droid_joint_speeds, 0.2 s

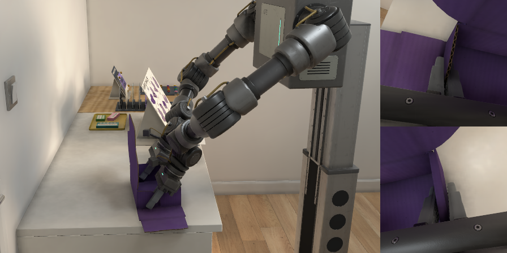R joints 42 24 -89 88 -9 -64 95, 537 -126 31, 62 -1 -79, 3 -100 3, 14. L joints 58 12 -111 81 -34 -57 142, 534 84 18, 57 2 -82, 3 -100 0, 2. Torso joints 904. Base. Camera 680 1499 745, -18 -93 -31, -98 18 1

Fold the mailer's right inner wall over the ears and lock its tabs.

[-0.02, 0.01, 0.06, -0.01, -0.06, 0.03, 0.01, 0.87, -0.02, -0.01, -0.03, -0.05, 0.06, 0.03, -0.03, 1.00, 0.000, 0.000, 0.000, 0.00]
